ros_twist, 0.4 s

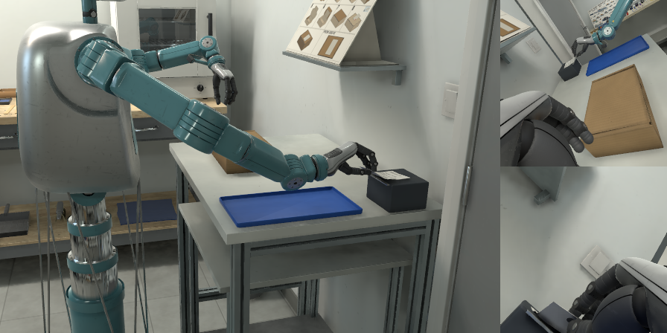R 667 -416 1023, 85 -5 -53, 53 -3 85, 0, tips 16 40 123, 23 50 125, 4 53 125. L 499 270 1083, -10 -20 -98, -39 91 -14, 31, tips 15 -24 125, 21 -69 125, 4 -70 126. Base. Camera -84 -1526 1442, 34 89 -30, 93 -35 1

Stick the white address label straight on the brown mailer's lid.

right_twist: {linear: {x: -0.028, y: 0.001, z: 0.062}, angular: {x: 0.00, y: 0.00, z: 0.00}}
right_gripper: {position: 0.000}
right_thumb: {thumb_x: 0.000, thumb_y: 0.000, thumb_z: 0.000}
right_index: {index_x: 0.000, index_y: 0.000, index_z: 0.000}
right_middle: {middle_x: 0.000, middle_y: 0.000, middle_z: 0.000}
left_twist: {linear: {x: 0.000, y: 0.000, z: 0.000}, angular: {x: 0.00, y: 0.00, z: 0.00}}
left_gripper: {position: 0.030}
left_thumb: {thumb_x: 0.000, thumb_y: 0.000, thumb_z: 0.000}
left_index: {index_x: 0.000, index_y: 0.000, index_z: 0.000}
left_middle: {middle_x: 0.000, middle_y: 0.000, middle_z: 0.000}
cmd_vel: {linear: {x: 0.000, y: 0.000}, angular: {z: 0.000}}
